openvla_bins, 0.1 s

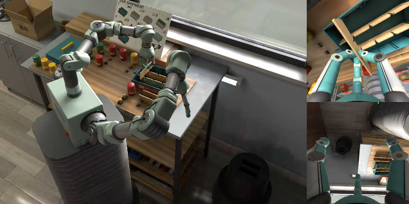R 104 4 1478, 2 69 72, -53 -60 60, 142, tips 0 -82 147, 71 41 147, -71 41 147. L -40 -218 2073, -1 74 67, 89 32 -33, 0, tips 0 9 146, 6 -5 144, -4 -5 145. Base. Camera 2340, -2 -70 -72

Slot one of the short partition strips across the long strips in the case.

128 128 128 128 128 128 255 128 128 128 128 128 128 128 128 128 128 130 130 128 128 128 59 128 128 128 128 128 128 128 128 128 128 128 128
